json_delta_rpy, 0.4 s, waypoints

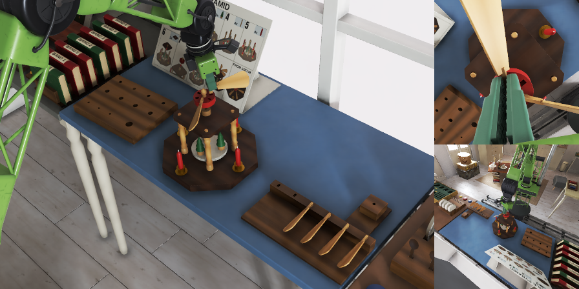R 913 -3 1001, 15 -6 -99, -59 -81 -4, 4. Base. Camera -18 -807 1950, 55 48 -68, 61 -79 -6

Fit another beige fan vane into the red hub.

{"arm": {"position": {"x": 0.3, "y": 0.4, "z": -7.0}, "rotation": {"roll": -0.7, "pitch": 0.9, "yaw": 0.0}, "grip": 0.00}, "base": {"forward": 0.0, "left": 0.1, "turn_left": 0.0}}
